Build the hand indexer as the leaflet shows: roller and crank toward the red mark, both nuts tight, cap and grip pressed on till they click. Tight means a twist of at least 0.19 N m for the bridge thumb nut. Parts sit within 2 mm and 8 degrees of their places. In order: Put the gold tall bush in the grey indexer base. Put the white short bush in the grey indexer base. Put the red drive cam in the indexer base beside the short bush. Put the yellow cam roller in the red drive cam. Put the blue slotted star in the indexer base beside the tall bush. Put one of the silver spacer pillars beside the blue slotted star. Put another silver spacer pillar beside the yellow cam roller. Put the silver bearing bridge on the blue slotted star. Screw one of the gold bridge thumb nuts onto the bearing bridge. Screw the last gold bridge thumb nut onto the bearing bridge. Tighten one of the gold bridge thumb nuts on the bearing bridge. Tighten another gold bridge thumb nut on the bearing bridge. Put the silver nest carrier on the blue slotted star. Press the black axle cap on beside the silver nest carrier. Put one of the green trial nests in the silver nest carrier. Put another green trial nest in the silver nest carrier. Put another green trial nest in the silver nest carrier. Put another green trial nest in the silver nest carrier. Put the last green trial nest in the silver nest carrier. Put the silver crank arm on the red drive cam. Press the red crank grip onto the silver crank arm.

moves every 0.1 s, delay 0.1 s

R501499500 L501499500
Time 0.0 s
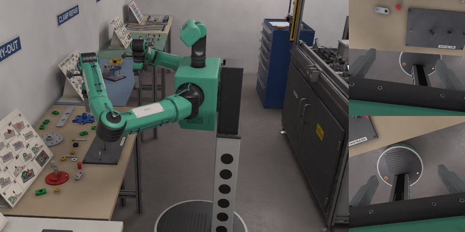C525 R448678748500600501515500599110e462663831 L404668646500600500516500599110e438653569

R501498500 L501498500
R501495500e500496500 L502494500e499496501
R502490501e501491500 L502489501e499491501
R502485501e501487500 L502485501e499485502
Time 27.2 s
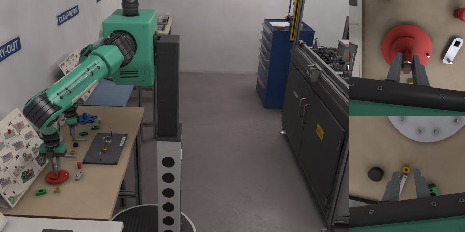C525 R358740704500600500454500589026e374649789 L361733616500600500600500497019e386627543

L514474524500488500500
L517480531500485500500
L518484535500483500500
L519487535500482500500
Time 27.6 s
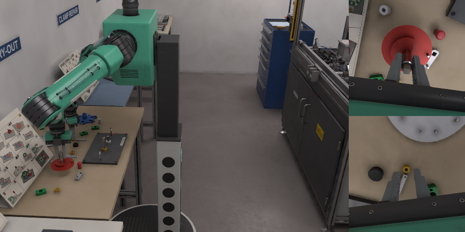C525 R358740704500600500454500589026e374649789 L367723626500600500599500516019e384626544

L520488536500482500500
L519488536500482500500e485518522
L520489536500482500500e485519524
L519489536500482500500e486521526
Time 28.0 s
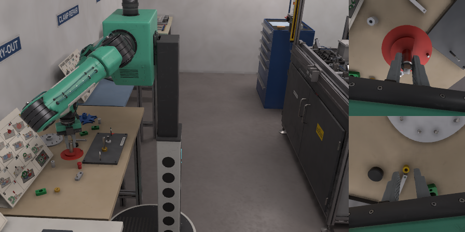C525 R358740704500600500454500589026e374649789 L375718642500600500591500543019e379634552

L519489535500482500500e488523527
L519489536500482500500e490524530
L520490535500482500500e492524531
L520490535501482500500e493524533
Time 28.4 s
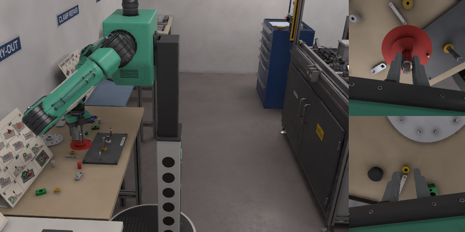C525 R358740704500600500454500589026e374649789 L383714657500600499576500566019e374645564

L520490535501482500500e495525535
L520491535500482500500e497525537
L520493536500482500500e500526539
L521496536500482500500e504526539
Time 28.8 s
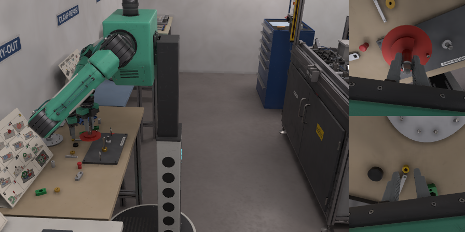C525 R358740704500600500454500589026e374649789 L392711672500600500555500584019e372656580

L522498535500482500500e507526540
L521501534501482500500e510524538
L522505532501482500500
L521513528500483501500
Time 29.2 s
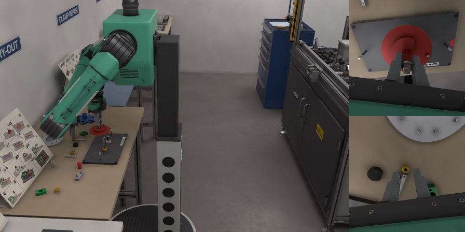C525 R358740704500600500454500589026e374649789 L401711688501600500529500596019e375668597

L519520523500486501500
L514523515500490500500
L508522507501494500500
L504513502
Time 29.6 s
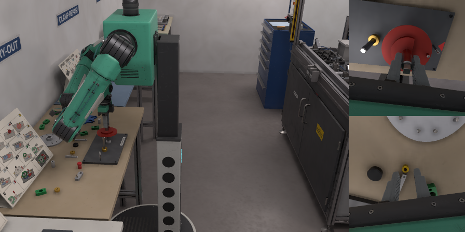C525 R358740704500600500454500589026e374649789 L407721697500600500510500599019e385678607

hold
hold
hold
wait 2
L501499499
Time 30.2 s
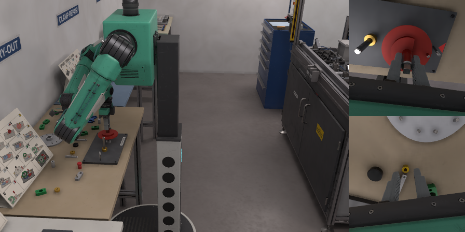C525 R358740704500600500454500589026e374649789 L408722697500600500510500600019e385678607

L501499498
hold
hold
hold
R499507499499500500500 L501502500
